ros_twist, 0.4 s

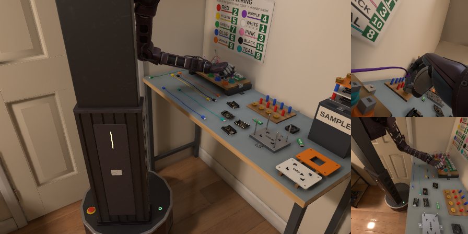R 177 -561 918, -14 -76 -63, -42 -53 74, 3, tips 13 28 91, 16 48 93, 5 38 53, -9 36 47, -18 35 42. Base. Camera -1053 -221 1446, 85 -4 -53, -4 -100 1

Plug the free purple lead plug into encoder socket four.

twist: {linear: {x: 0.095, y: -0.048, z: 0.011}, angular: {x: -0.33, y: -0.10, z: 0.84}}
gripper: {position: 0.000}
thumb: {thumb_x: 0.000, thumb_y: 0.000, thumb_z: 0.000}
index: {index_x: 0.000, index_y: 0.000, index_z: 0.000}
middle: {middle_x: 0.000, middle_y: 0.000, middle_z: 0.000}
ring: {ring_x: 0.000, ring_y: 0.000, ring_z: 0.000}
little: {little_x: 0.000, little_y: 0.000, little_z: 0.000}
cmd_vel: {linear: {x: 0.000, y: 0.000}, angular: {z: 0.000}}
